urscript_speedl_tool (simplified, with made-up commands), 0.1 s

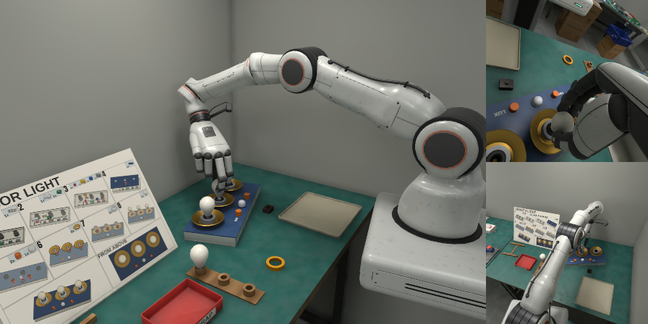R -80 485 1031, 2 100 0, 41 -1 -91, 34, tips 21 36 176, 34 90 178, 9 92 178, -14 61 79, -31 60 72. Base. Camera 594, 0 37 93, 100 1 0

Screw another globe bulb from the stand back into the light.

speedl(in_tool([0.000, 0.000, 0.000, 0.01, 0.00, 0.22]), a=5)
rq_move(217)
set_thumb([-0.015, -0.061, 0.010])
set_index([0.009, 0.045, 0.010])
set_middle([0.004, 0.054, 0.015])
set_ring([0.004, -0.016, 0.003])
set_little([0.000, 0.000, 0.000])
set_base([0.000, 0.000, 0.00])
